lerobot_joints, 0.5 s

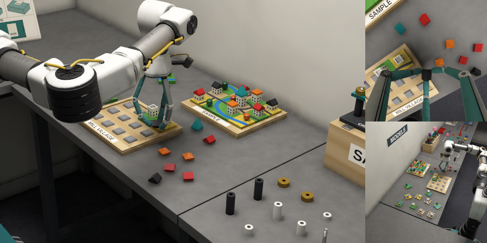R joints 93 87 -79 106 -88 98 -7, 425 -438 74, 0 0 -100, -89 -46 0, 25, tips 0 -18 199, 18 11 199, -15 9 199. Torso joints 278. Base. Camera -401 -1537 833, 56 67 -48, 77 -63 1
{"j1.pos": 92.8, "j2.pos": 86.6, "j3.pos": -78.9, "j4.pos": 106.5, "j5.pos": -88.1, "j6.pos": 98.1, "j7.pos": -7.2, "grip.pos": 14, "thumb_x.pos": 0.0, "thumb_y.pos": -18.5, "thumb_z.pos": 199.2, "index_x.pos": 18.1, "index_y.pos": 10.6, "index_z.pos": 199.5, "middle_x.pos": -15.2, "middle_y.pos": 8.8, "middle_z.pos": 199.2, "t1.pos": 277.5, "forward.pos": 0.0, "left.pos": 0.0, "turn_left.pos": 0.0}

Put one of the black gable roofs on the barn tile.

{"j1.pos": 96.4, "j2.pos": 74.8, "j3.pos": -83.1, "j4.pos": 99.6, "j5.pos": -88.9, "j6.pos": 97.3, "j7.pos": -34.5, "grip.pos": 6, "thumb_x.pos": 0.0, "thumb_y.pos": -14.3, "thumb_z.pos": 198.1, "index_x.pos": 12.1, "index_y.pos": 5.6, "index_z.pos": 197.5, "middle_x.pos": -10.5, "middle_y.pos": 6.0, "middle_z.pos": 197.6, "t1.pos": 276.8, "forward.pos": 0.1, "left.pos": 0.1, "turn_left.pos": 0.0}
